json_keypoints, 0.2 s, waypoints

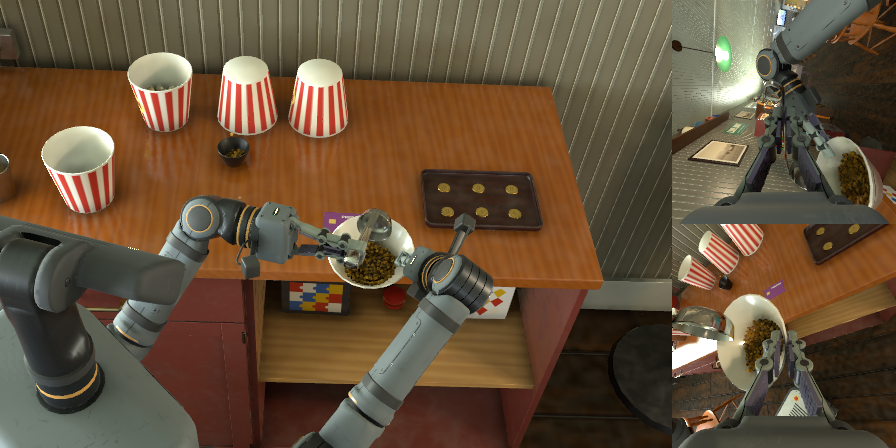R 631 6 1091, 35 65 -67, 44 -75 -50, 7. L 506 20 1209, 49 -87 2, -16 -11 -98, 2. Camera -90 -485 2125, 50 45 -74, 71 -70 4
{"right": {"points": [588.6, -72.3, 1171.1, 624.8, 16.1, 1097.2, 636.5, -3.7, 1084.0]}, "left": {"points": [446.9, 124.5, 1206.9, 504.1, 18.7, 1198.3, 507.7, 21.3, 1220.2]}}

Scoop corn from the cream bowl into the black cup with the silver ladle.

{"right": {"points": [588.7, -73.4, 1171.6, 626.2, 13.2, 1096.8, 635.1, -1.8, 1086.6]}, "left": {"points": [446.9, 123.7, 1205.4, 504.3, 18.1, 1198.0, 507.5, 20.4, 1217.6]}}
